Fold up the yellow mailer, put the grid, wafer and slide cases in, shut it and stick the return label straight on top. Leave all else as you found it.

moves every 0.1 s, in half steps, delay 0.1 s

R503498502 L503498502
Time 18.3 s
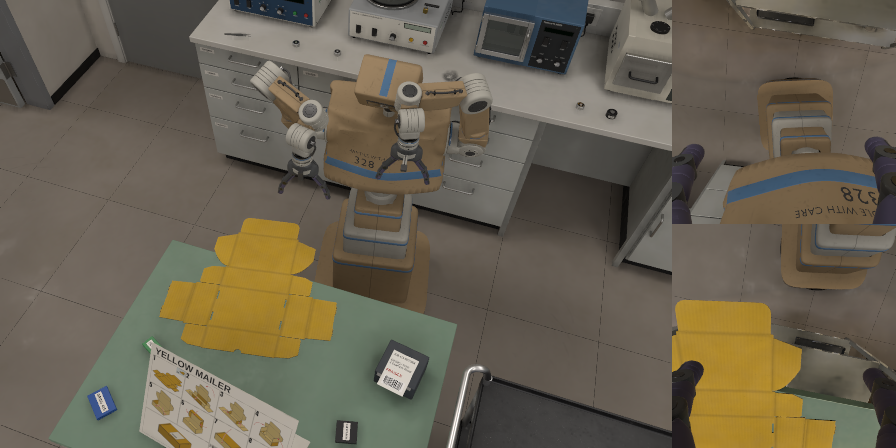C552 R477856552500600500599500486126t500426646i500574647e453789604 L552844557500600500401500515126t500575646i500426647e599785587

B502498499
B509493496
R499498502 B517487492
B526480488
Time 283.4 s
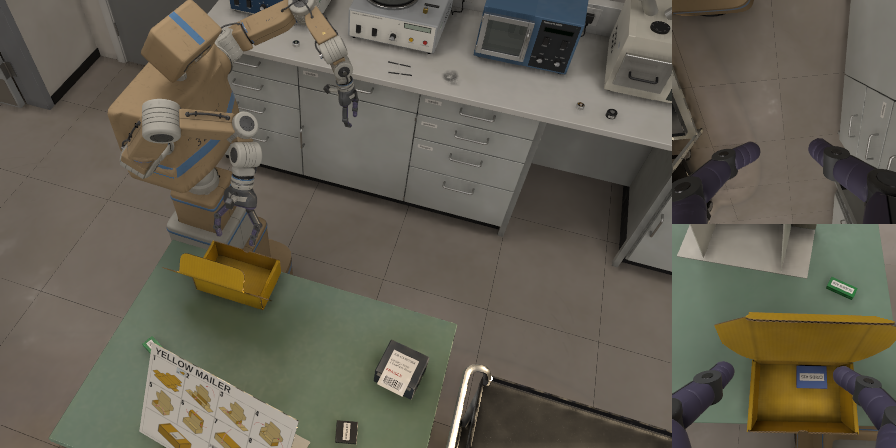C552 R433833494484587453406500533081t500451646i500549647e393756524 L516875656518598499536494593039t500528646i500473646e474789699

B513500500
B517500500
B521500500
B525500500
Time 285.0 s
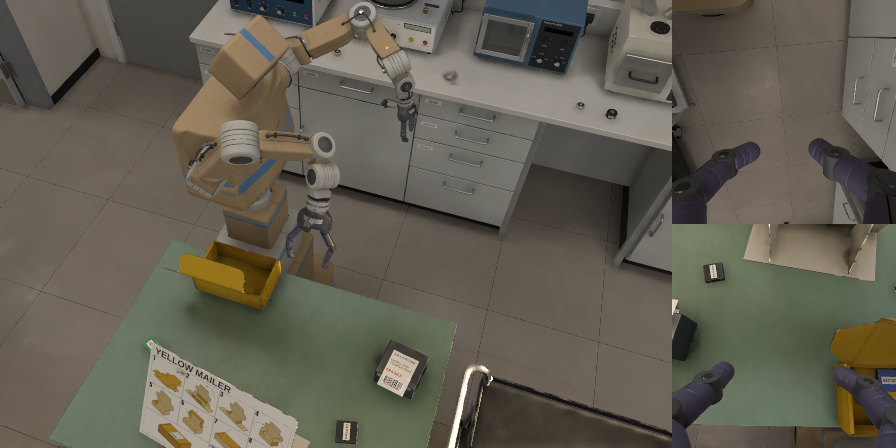C552 R487834474483587453406500533081t500451646i500549647e446756505 L570875637518598499536494593039t500528646i500473646e527789679

B547500500
B545500500
B543500500
B541501500
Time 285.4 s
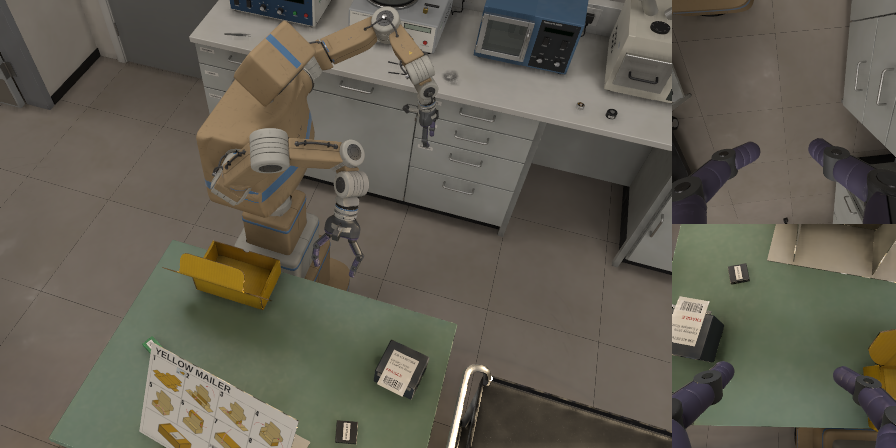C552 R504833468483587453406500533081t500451646i500549647e464756499 L588875630518598499536494593039t500528646i500473646e545789673

B538501500
B535500500
B532500500
B529500500
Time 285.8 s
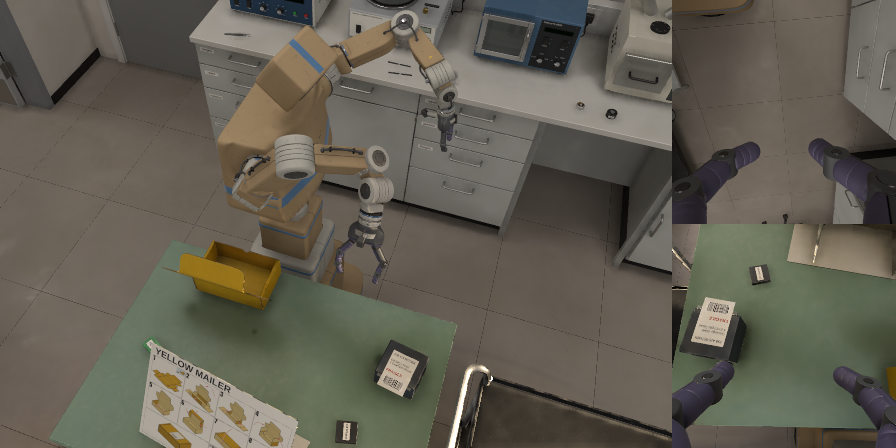C552 R518833463484587453406500533081t500451646i500549647e477756494 L602875625518598499536494593039t500528646i500473646e559789668

B525500500
B521500500
B516500500
B512500500
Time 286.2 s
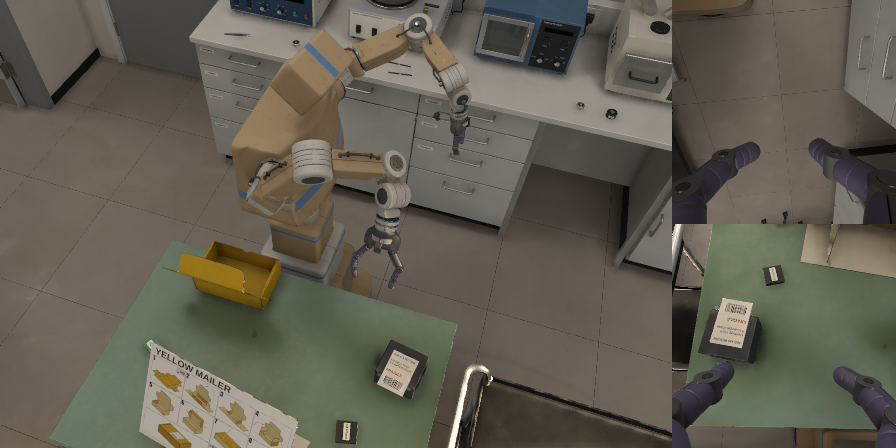C552 R526833460483587453406500533081t500451646i500549647e484756491 L610875623518598499536494593039t500528646i500473646e566789666

B508500500
hold
hold
hold
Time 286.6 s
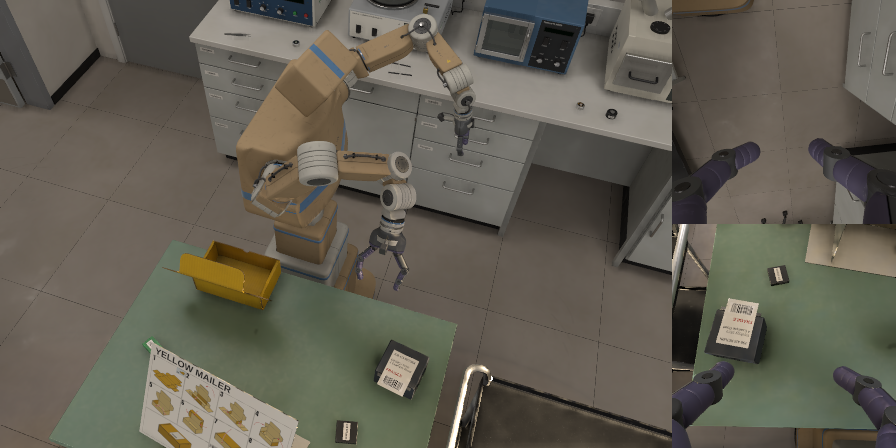C552 R529833459483587453406500533081t500451646i500549647e488756490 L612875622518598499536494593039t500528646i500473646e569789664

R513518473508488496500
R530538441514478493500
R533552419514474490500
R528554412512476489500
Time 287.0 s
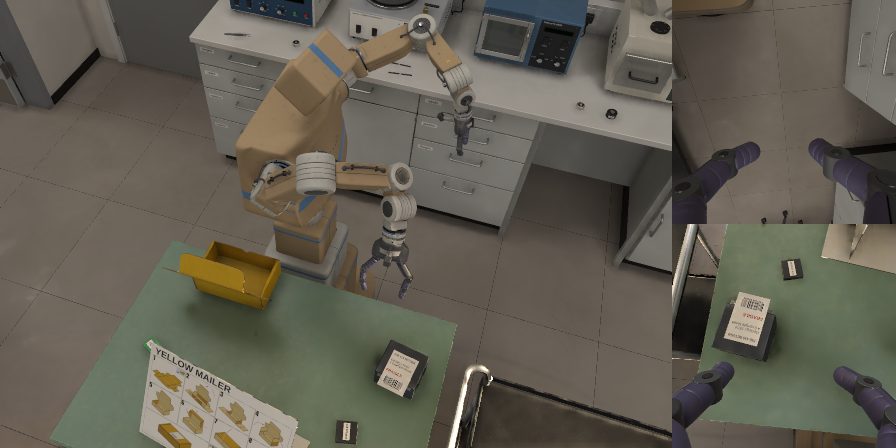C552 R534840450492590458402501522081t500451646i500549647e487761479 L612875622518598499536494593039t500528646i500473646e569789664

R516554412508480488500
R507554411505484489500
R495554410501488491500
R487554412497490493500
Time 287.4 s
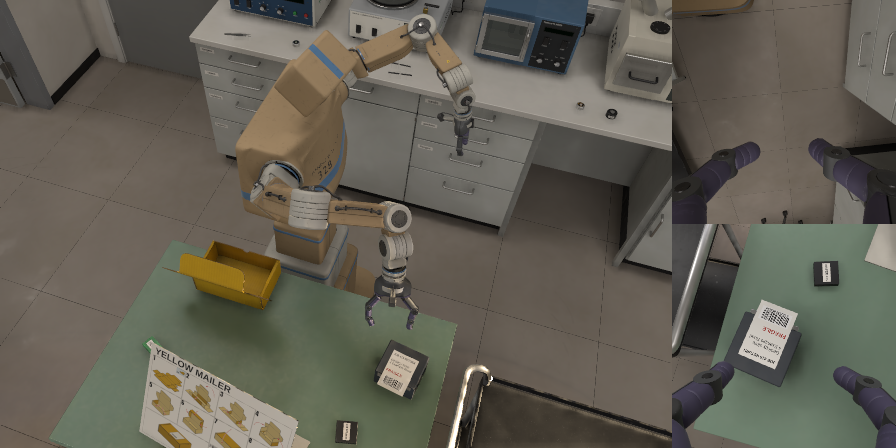C552 R536852432503593463401507510081t500451646i500549647e483772464 L612875622518598499536494593039t500528646i500473646e569789664

R476554414495492497500
R467554413494494498500
R458552416494498498500
R451550422491498499500e467562456
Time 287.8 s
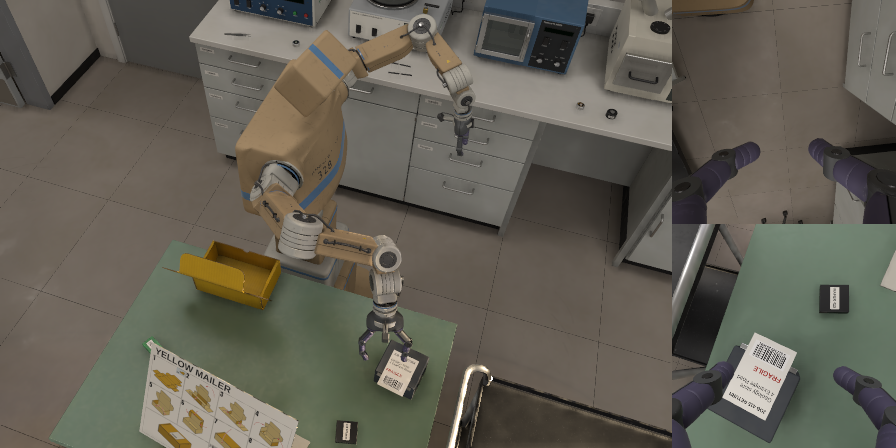C552 R530863414505592460401508507081t500451646i500549647e477783454 L612875621518598499536494593039t500528646i500473646e569789664

R445548427491500503500e465568459
R439548430489502505500e466568465
R434546434491502506500e464564471
R430542439491502506500e465558477
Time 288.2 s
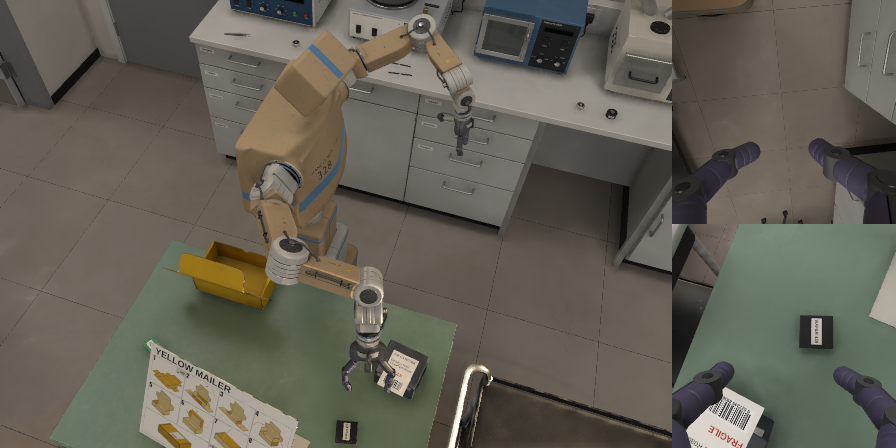C552 R520872401503590456400506507081t500451646i500549647e471793448 L612875621518598499536494593039t500528646i500473646e569789664

R424540441490504508500e466550482
R426538448491504511500e472544488
R451522469e484524494
hold
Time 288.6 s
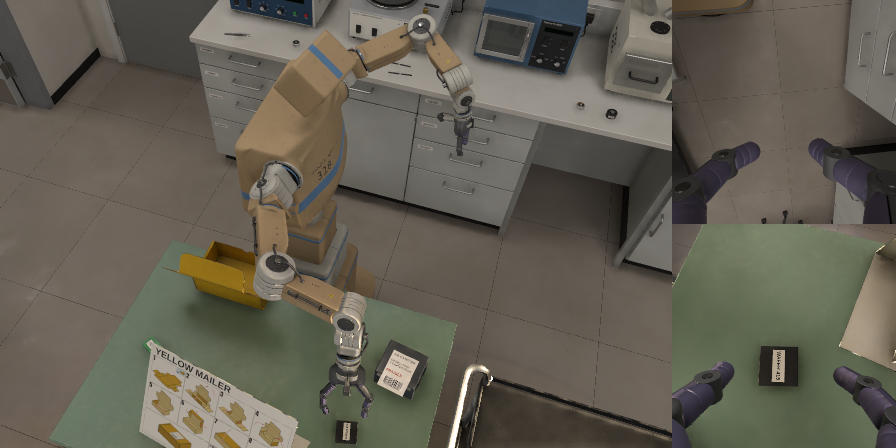C552 R505881388495587451400500509081t500451646i500549647e462805444 L612875621518598499536494593039t500528646i500473646e569789664

hold
hold
hold
hold
hold
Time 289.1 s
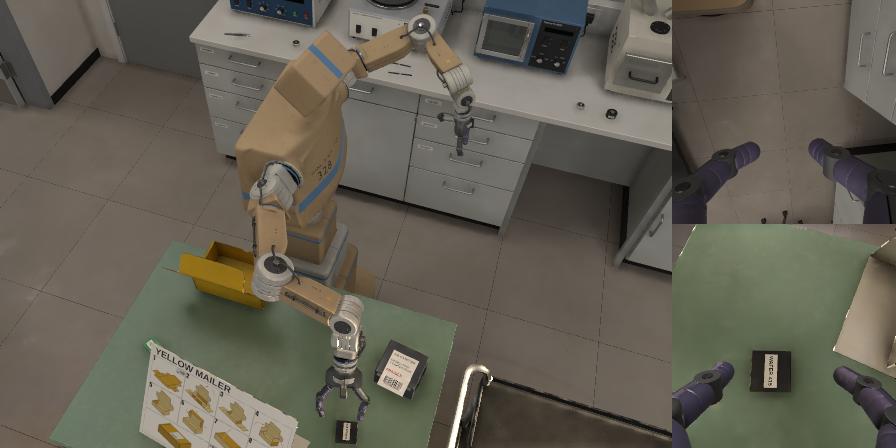C552 R505881388496587451400500509081t500451646i500549647e462805444 L612875621518598499536494593039t500528646i500473646e569789664

R499494504
hold
hold
hold
R507532500
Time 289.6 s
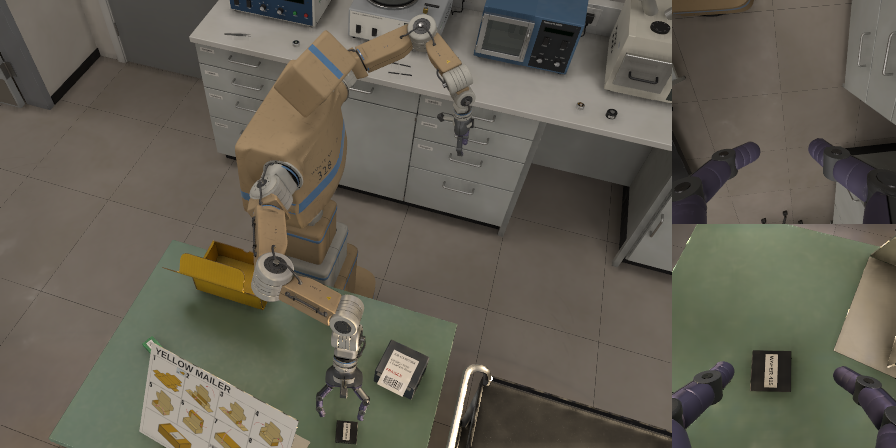C552 R505881388496587451400500509081t500451646i500549647e462805444 L612875621518598499536494593039t500528646i500473646e569789664

R516568498498498499500e530534498
R518586498e534548499
R514578497500498500500e532546502
R507566500
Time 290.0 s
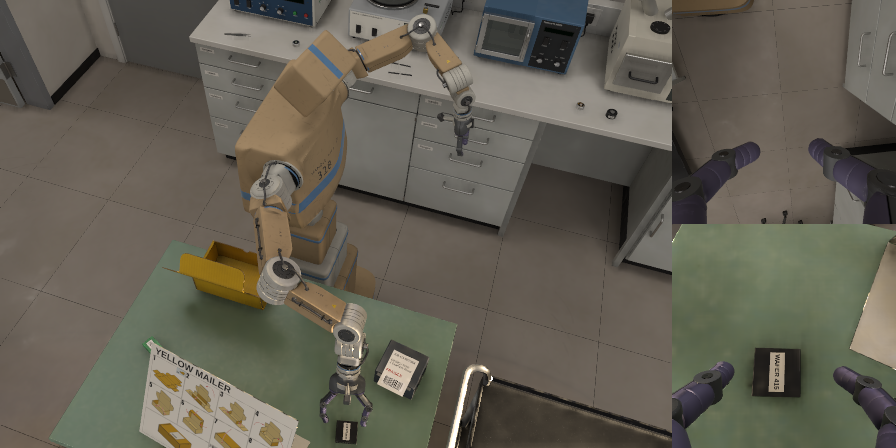C552 R508895387496587450400500508081t500451646i500549647e468813444 L612875621518598499536494593039t500528646i500473646e569789664

R502546501
R498538499
R497534498
R497522501
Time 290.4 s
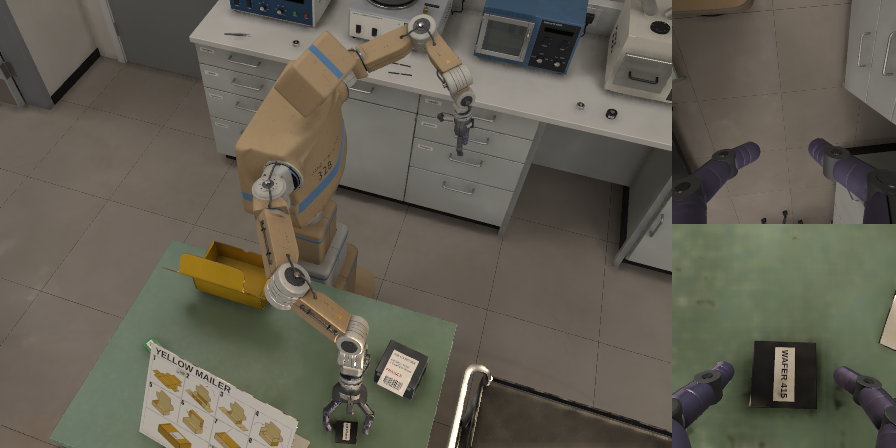C552 R509905386496587450400500508081t500451646i500549647e471818445 L612875621518598499536494593039t500528646i500473646e569789664

hold
hold
hold
Rt500512500i500488500
hold
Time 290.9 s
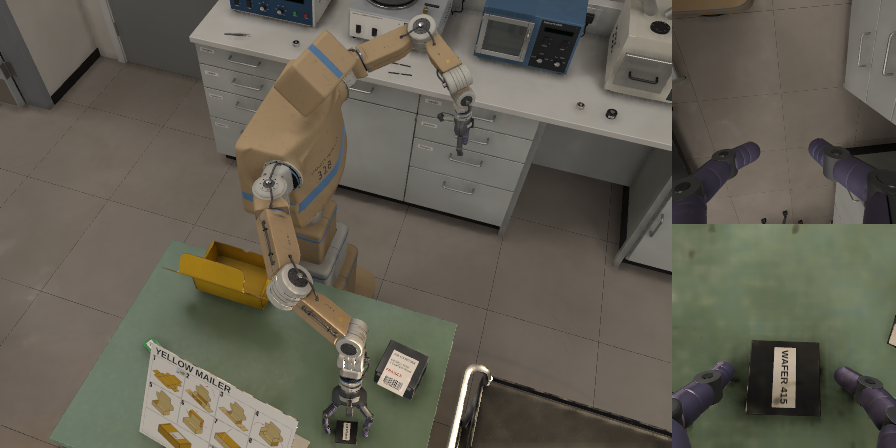C552 R509907386496586450400500508081t500451646i500549647e471818445 L612875622518598499536494593039t500528646i500473646e569789664

hold
Rt500509499i500488500
Rt500503499i500494500
Rt500509498i500484498
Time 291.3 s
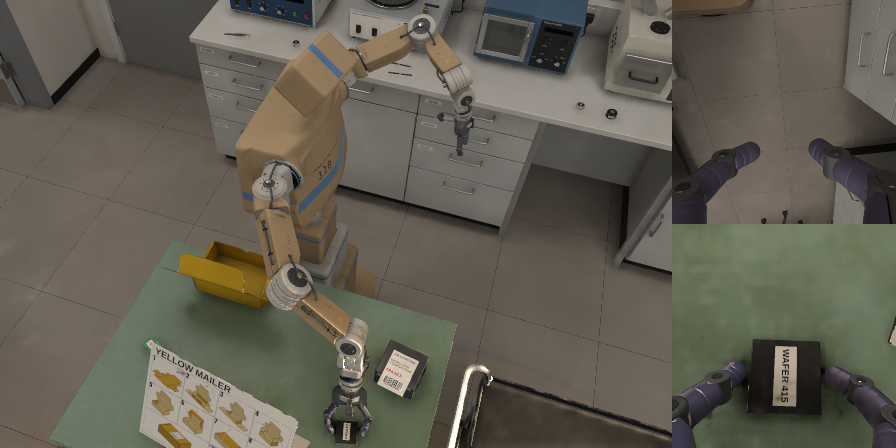C552 R509907386496587450400500508062t500462646i500541646e471818445 L612875622518598499536494593039t500528646i500473646e569789664

Rt500515497i500474495
Rt500517497i500472494
Rt500518497i500476495
Ri500476495
R496494502
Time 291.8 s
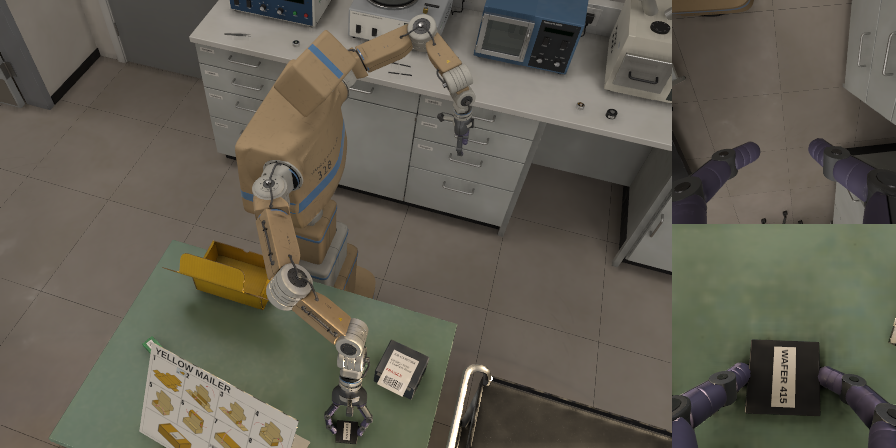C552 R509907386496587450400500508052t500466645i500535646e471818445 L612875622518598499536494593039t500528646i500473646e569789664

R496482502i500475494
R497462501
R498440503
R498430503
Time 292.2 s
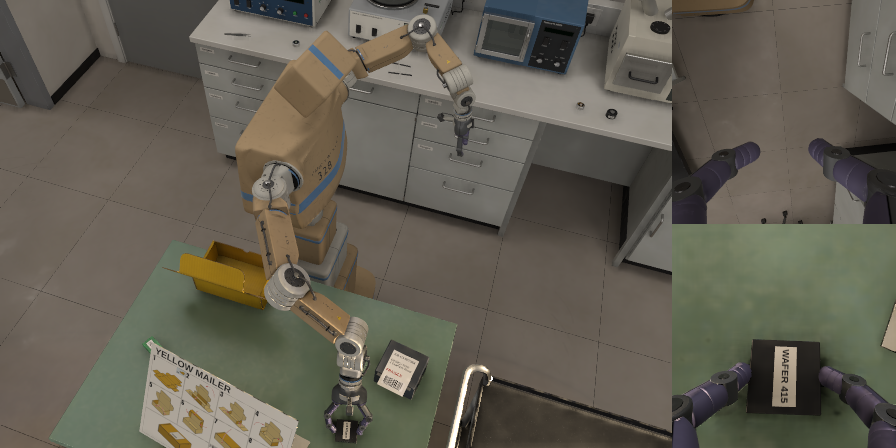C552 R509901386496587450400500508052t500466646i500535646e469815444 L612875621518598499536494593039t500528646i500473646e569789664

R498426503
R498442503
R498470503
hold
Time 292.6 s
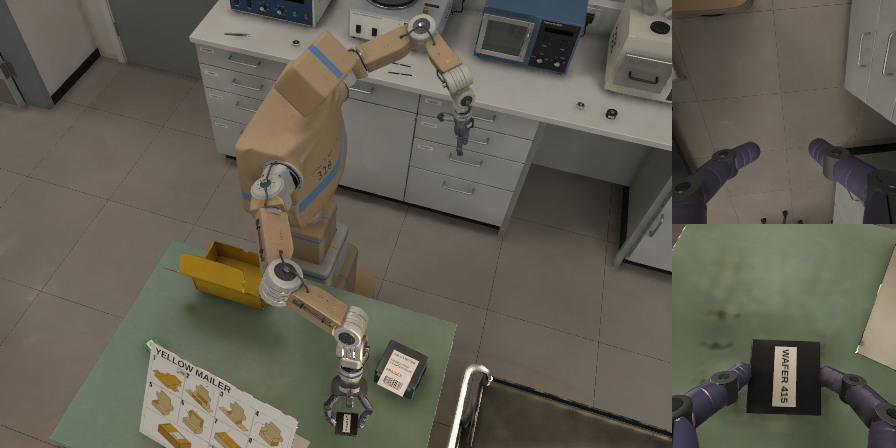C552 R508890386496587450400500507052t500466646i500535646e466811444 L612875621518598499536494593039t500528646i500473646e569789664

hold
hold
R506480541502496501500
R515464578504492501500
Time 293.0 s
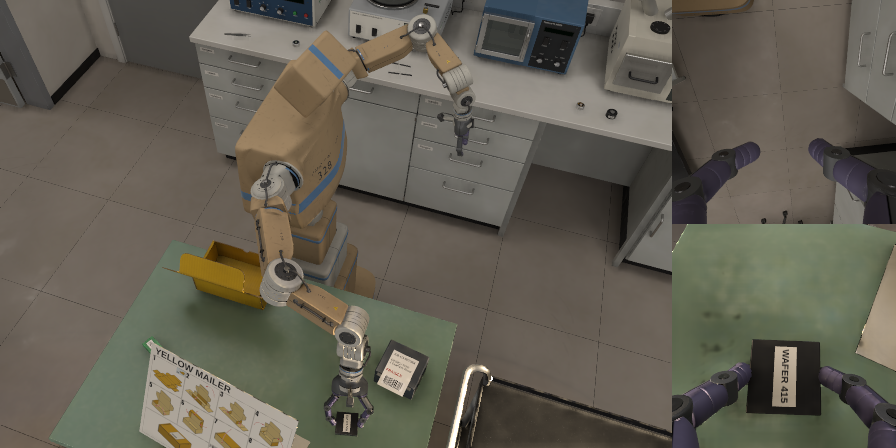C552 R509889389496587451400500507052t500466646i500535646e466810444 L612875621518598499536494593039t500528646i500473646e569789664

R520456595506490502500
R518460599506490502500e509472504
R518464599507490504500e516460508
R517464600508488503500e521452512
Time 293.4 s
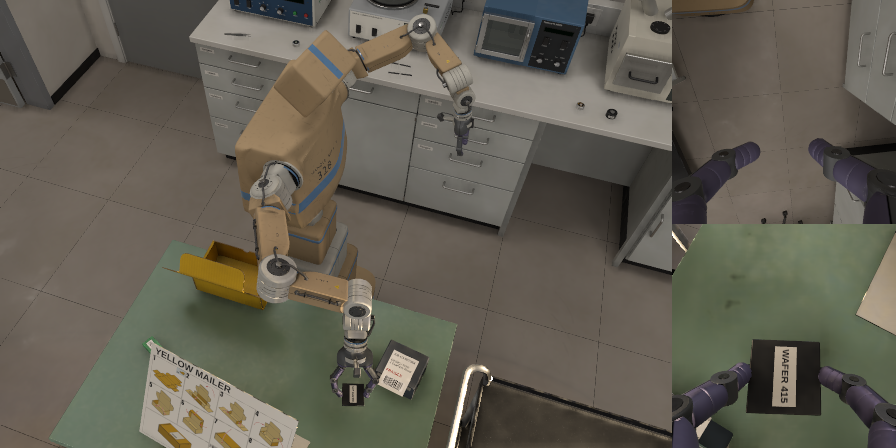C552 R514882408500589454400499499052t500466646i500535646e465805444 L612875621518598499536494593039t500528646i500473646e569789664

R514468601509488504500e522448515
R510470603509488504500e525446517
R508474602508488503500e528450519
R508478602508486503500e533454522
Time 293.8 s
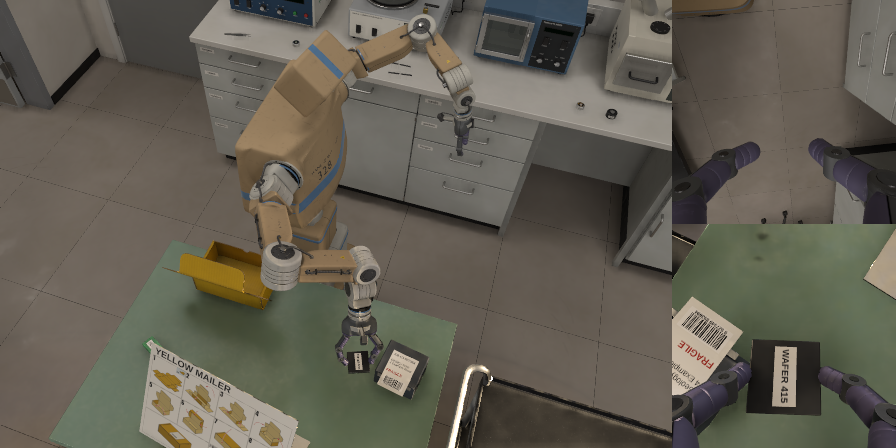C552 R517876429502591458401498490052t500466646i500535646e468794447 L612875621518598499536494593039t500528646i500473646e569789664

R510482603509486504500e537450527
R513482605509486504500e542452531
R516482605511486502500e545458533
R517482603509486501500e547454541
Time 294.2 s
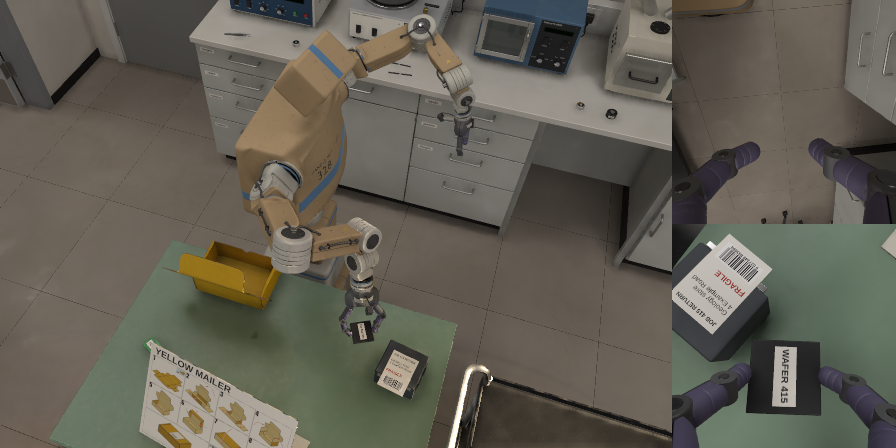C552 R520873447505593462402497481052t500466646i500535646e474787452 L612875621518598499536494593039t500528646i500473646e569789664

R520482603509486501500e551454546
R523484602509486501500e551464546
R526484602509486501500
R526484602509486501500
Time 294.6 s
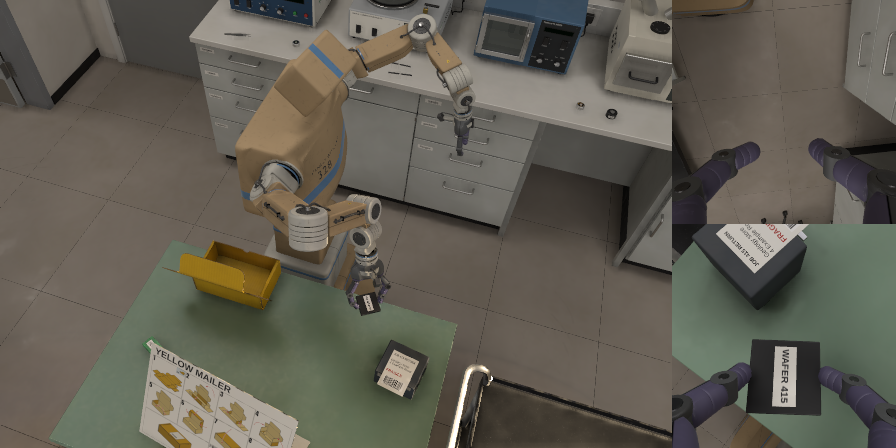C552 R526870470508595468405498469052t500466646i500535646e486777462 L612875622518598499536494593039t500528646i500473646e569789664

R526486602509486501500
R524488600509486501500
R524490600507486500500e547484556
R523492595507486500500e542486555
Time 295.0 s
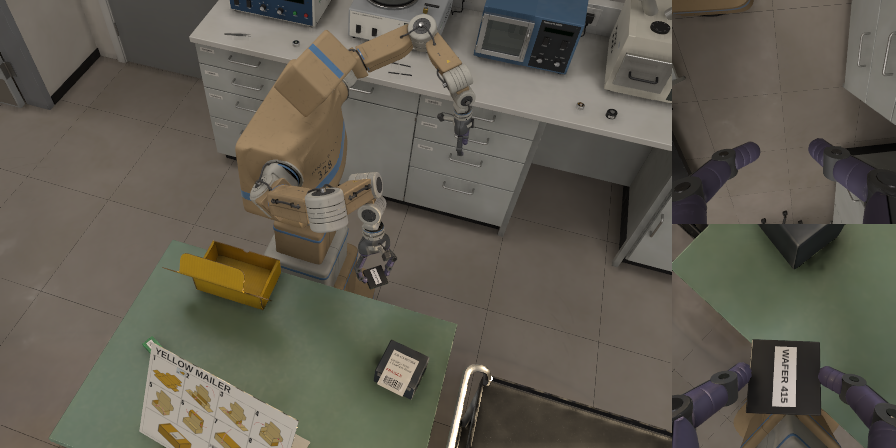C552 R532868491510596474408499460052t500466646i500535646e496773473 L612875622518598499536494593039t500528646i500473646e569789664

R512494561507490500500
hold
R497500501
hold
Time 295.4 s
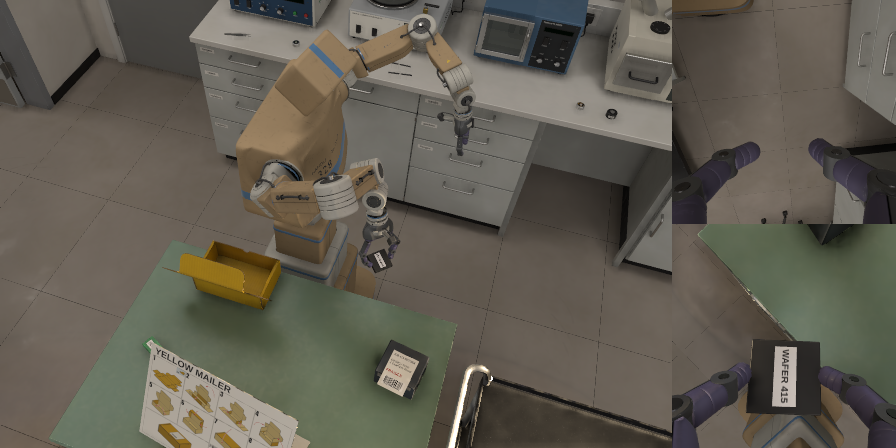C552 R534867499511597477410500456052t500466646i500535646e499772477 L612875622518598499536494593039t500528646i500473646e569789664

R498498499 B500500499
B497501491
B490503477
B482506460
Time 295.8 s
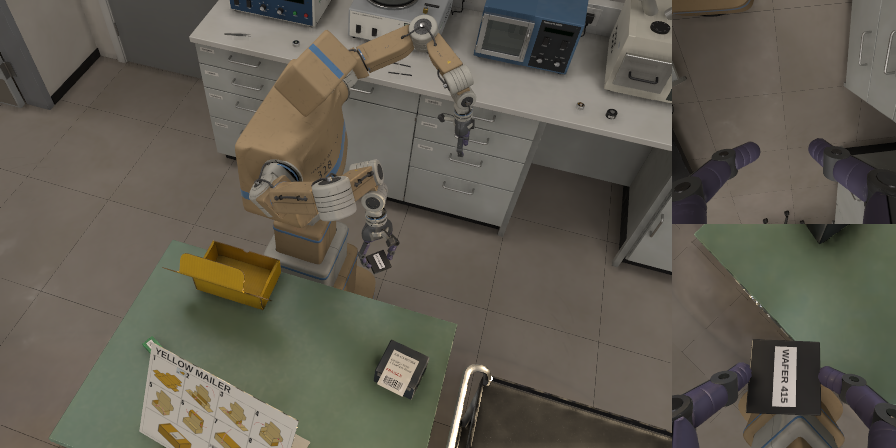C552 R530868498510597477409500459052t500466646i500535646e494772478 L612875618518598498539494592039t500528646i500473646e570789663

B477508447
B473509437
B470510430
B469511428
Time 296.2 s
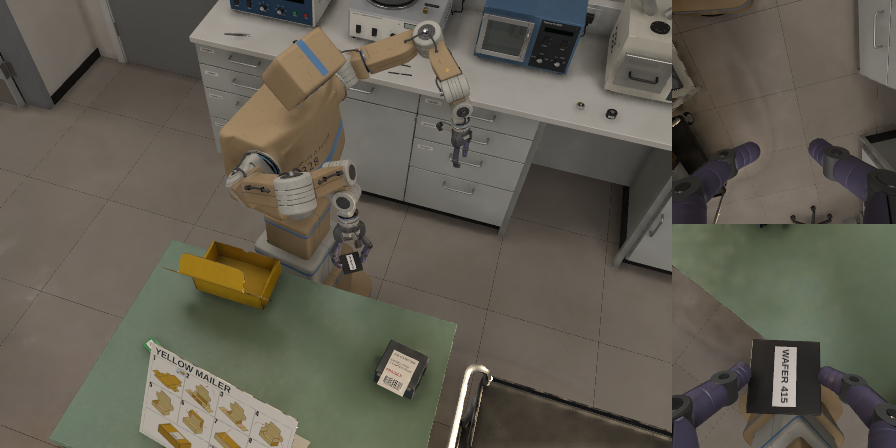C552 R506867497507597475403500475052t500466646i500535646e467772483 L607875602517598495554494584039t500528646i500473646e574789652

B470511431
B474509440
B479507452
B486505468
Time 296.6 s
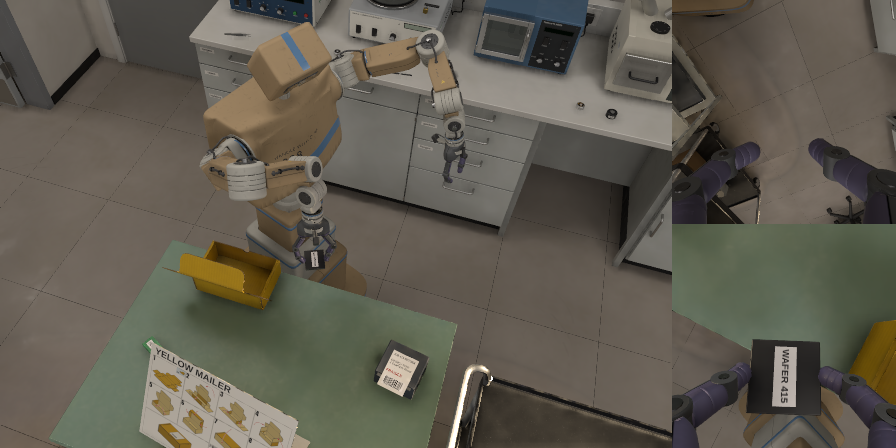C552 R481867500502597475400500492052t500466646i500535646e442772493 L599875587516598492568494573039t500528646i500473646e576789641

B493502485
B496499488
B492497477
B486496461
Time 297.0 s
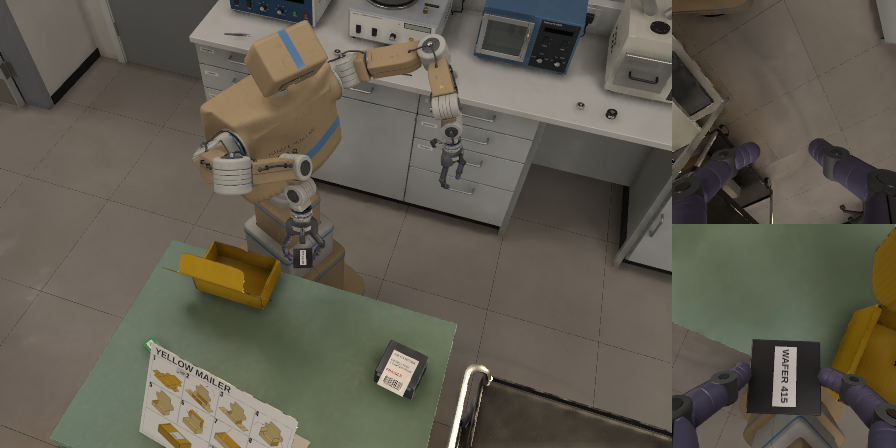C552 R475868501500597475400500498052t500466646i500535646e433772496 L597876580515598492572495569039t500528646i500473646e575789637

R489496505498500499500 B481495447
B477494436
B474494430
B474494430
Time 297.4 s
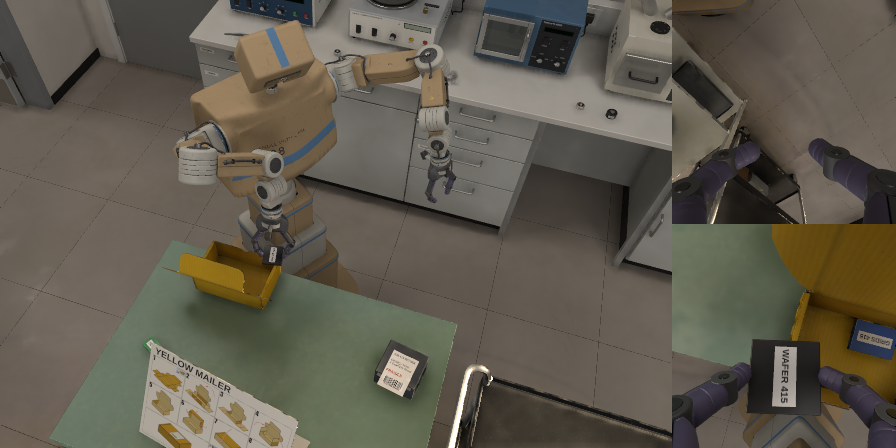C552 R448867505496597474401500515052t500466646i500535646e408772507 L582875562514598489583494556039t500528646i500473646e571789621

R500498500 B475494432
B480494442
B484495453
B489497470
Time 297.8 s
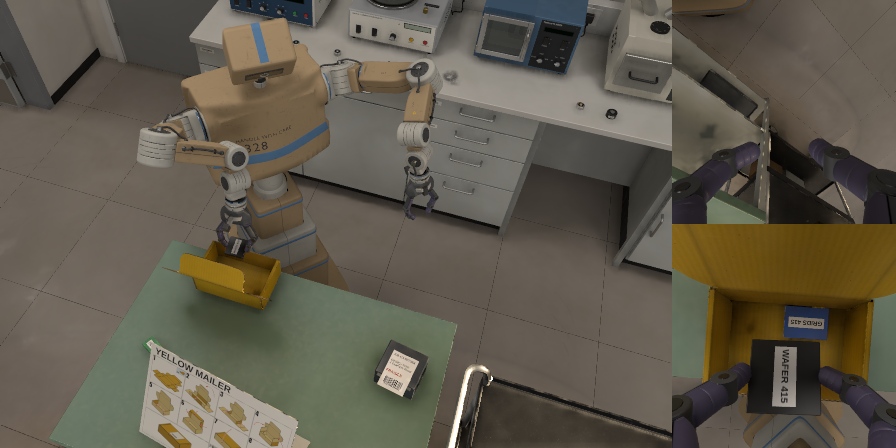C552 R423867512492597475405500531052t500466646i500535646e384772521 L565875545512598487591494541039t500528646i500473646e565789605

hold
hold
hold
hold
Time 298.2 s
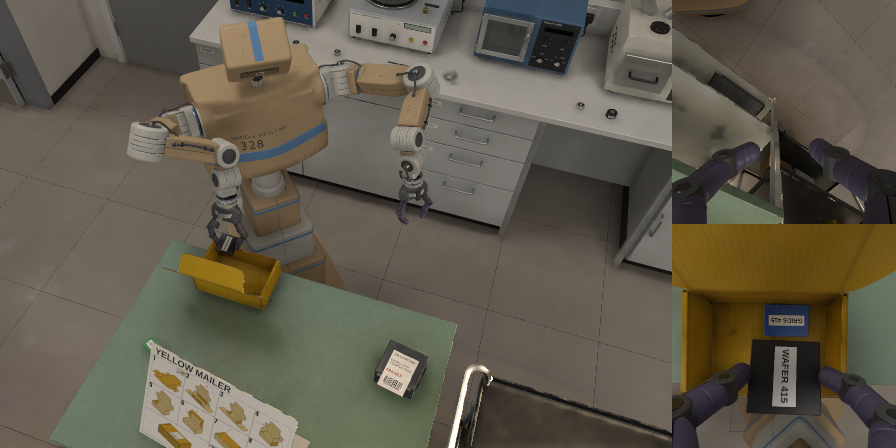C552 R421868513491597476406500534052t500466646i500535646e381772523 L563875543512598487592494539039t500528646i500473646e564789604

hold
hold
hold
hold
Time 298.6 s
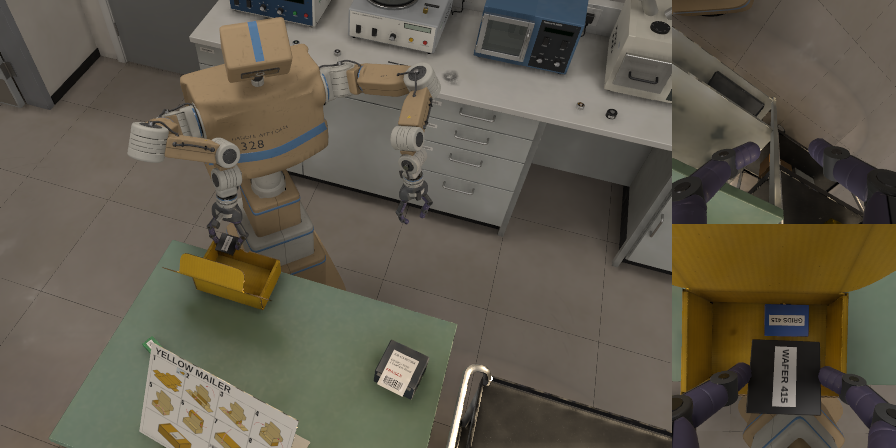C552 R420867513491597475406500533052t500466646i500535646e381772523 L563875544512598486592494539039t500528646i500473646e564789604

R502542501500498500500
R504578501500496500500
R504566501
hold
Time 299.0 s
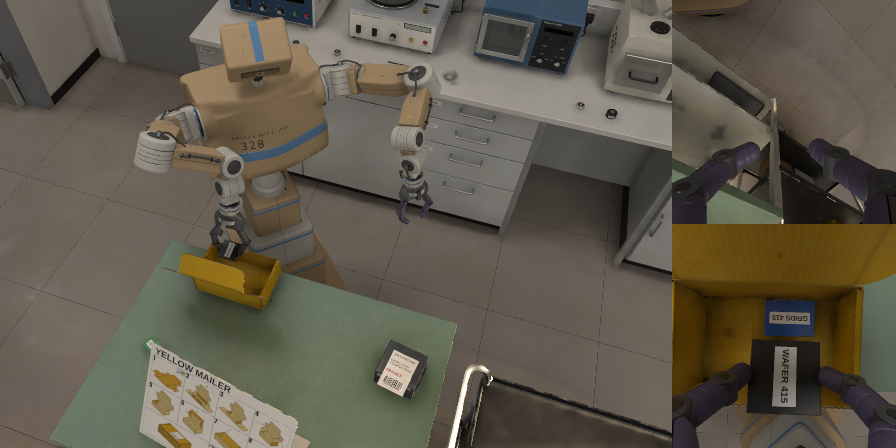C552 R421878513491597476405499532052t500466646i500535646e385777520 L563875544512598486592494539039t500528646i500473646e564789604

hold
hold
hold
hold
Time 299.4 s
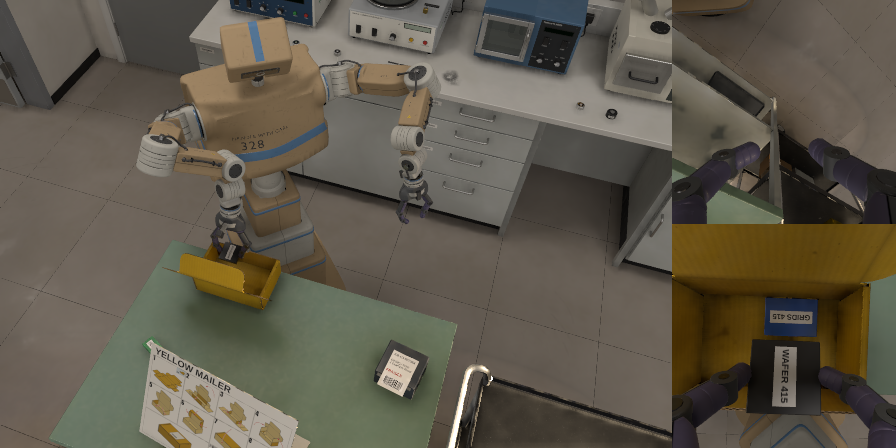C552 R421879513492597475405500532052t500466646i500535646e386779519 L563875544512598486592494539039t500528646i500473646e564789604

R496500499
R494500501
hold
hold
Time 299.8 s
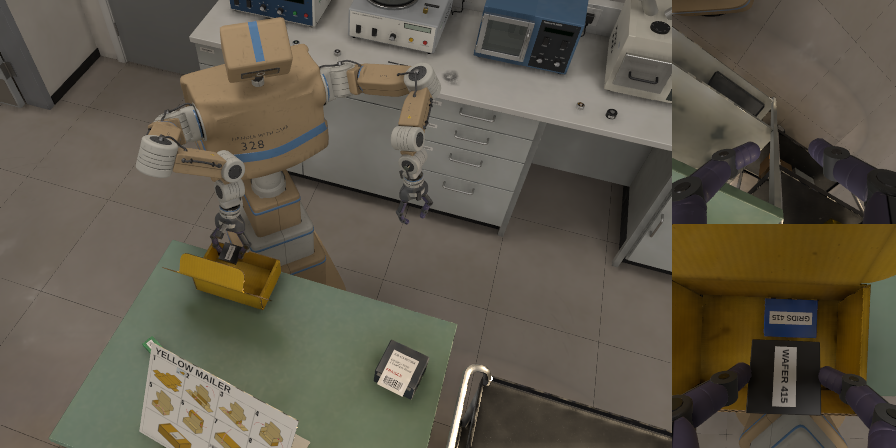C552 R421879513492597475405500532052t500466646i500535646e386779519 L563875544512598486592494539039t500528646i500473646e564789604

hold
R493528503
R489560505
R488578504500502500500
R491574503e525556481
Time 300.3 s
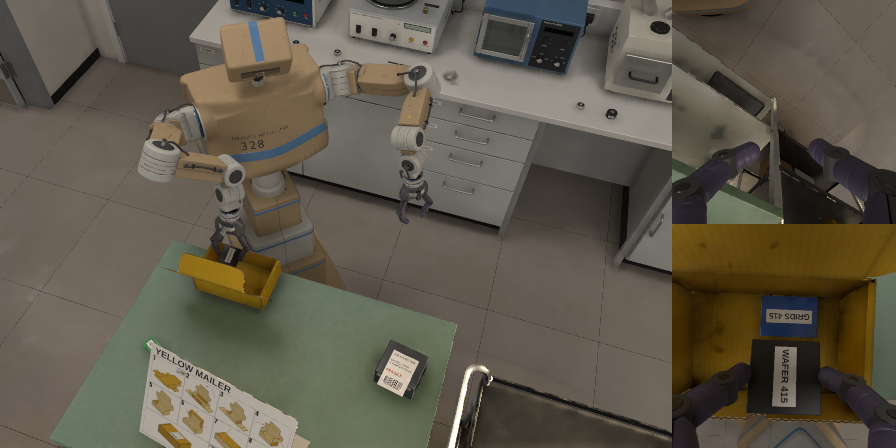C552 R420887513492597476405500532052t500466646i500535646e388787515 L563875544512598486592494539039t500528646i500473646e564789604

R493570503
R498560503e514558483
R499544502e501550484
R498530503e496540488
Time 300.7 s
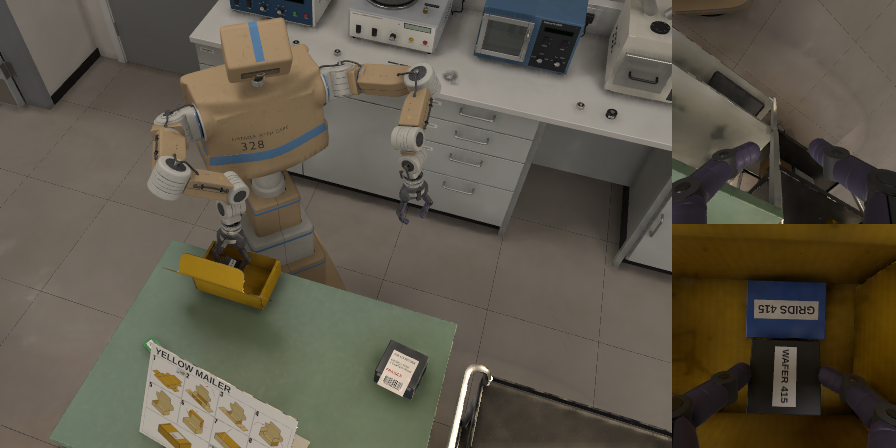C552 R419900514491597476406500533052t500466646i500535646e392795512 L563875544512598486592494539039t500528646i500473646e564789604

R498524503
R498522503
R499514502
hold
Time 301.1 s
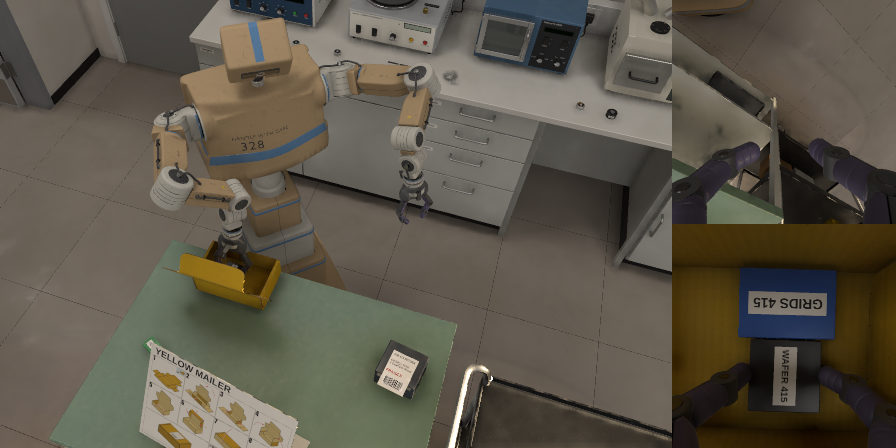C552 R419906514491597476406500533052t500466646i500535646e392802511 L563875544512598486592494539039t500528646i500473646e564789604

hold
R497506501t500512497i500480496
Rt500504499i500493499
Rt500499500i500501500
Rt500497500i500503500
Rt500495501i500505501
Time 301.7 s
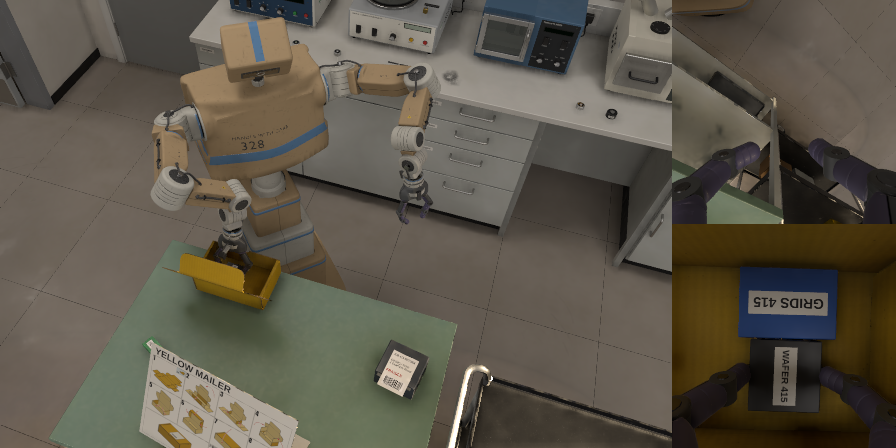C552 R419906514492597475406500533055t500465645i500537645e392802511 L563875544512598486592494539039t500528646i500473646e564789604

Rt500488501i500510501
Rt500486501i500512501
Rt500485501i500513502
Rt500488500i500513501
Ri500514501
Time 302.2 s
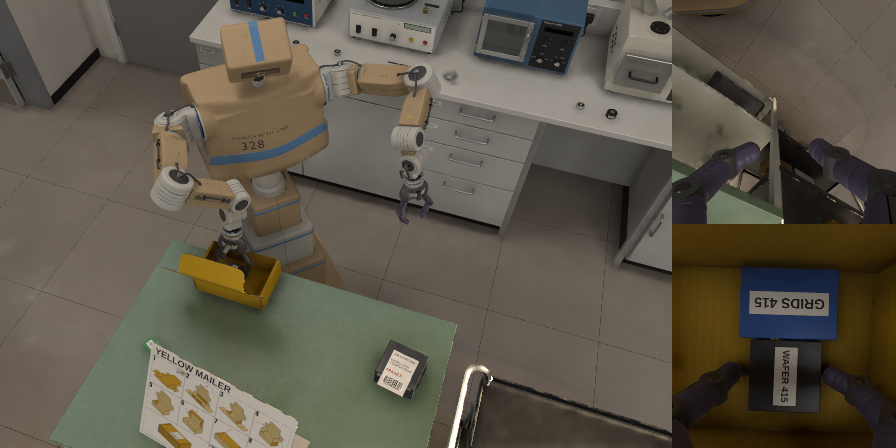C552 R420906514492597475406500533068t500455646i500540645e392802511 L563875544512598486592494539039t500528646i500473646e564789604

Rt500497500i500514501
Rt500501500i500515501
R493502503t500504500i500515501
R493488503t500505500i500515501
